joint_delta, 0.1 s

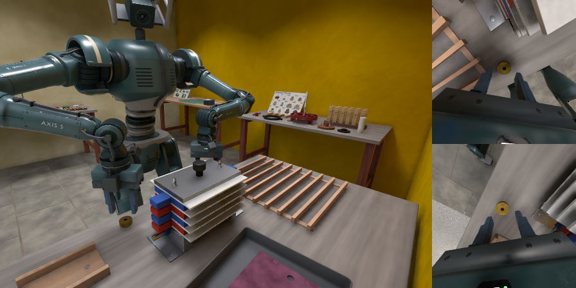R joints 59 71 -87 121 69 -73 -77, 335 -296 63, -2 2 -100, 77 63 0, 48. L joints 63 19 -90 103 63 -87 35, 361 11 56, 1 -1 -100, -77 -63 0, 48. Torso joints 468. Base. Camera 828 -519 406, -59 74 -31, 78 63 2

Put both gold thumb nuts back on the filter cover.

R493490491511475494486500 L499499500500500499503500
